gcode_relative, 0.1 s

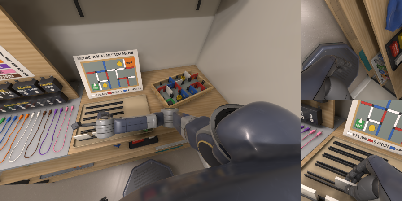R 443 130 917, 9 39 -91, 98 -22 0, 3, tips 15 37 126, 25 55 126, 6 55 126, -10 40 66, -22 39 60. L 98 251 686, 6 -99 -14, -40 -15 90, 96, tips 15 12 123, 21 -106 124, 4 -106 125, -13 -107 122, -28 -104 102. Base. Head -25 52. Camera 99 -31 1467, 55 -26 -79, -42 -91 0

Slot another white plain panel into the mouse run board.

T1 G91 G1 X0.0 Y0.0 Z0.6 A0.0 B0.0 C0.0 S0.0
T1 M100 (thumb) 0.0 1.3 -0.2
T1 M100 (little) 0.8 0.0 -1.1
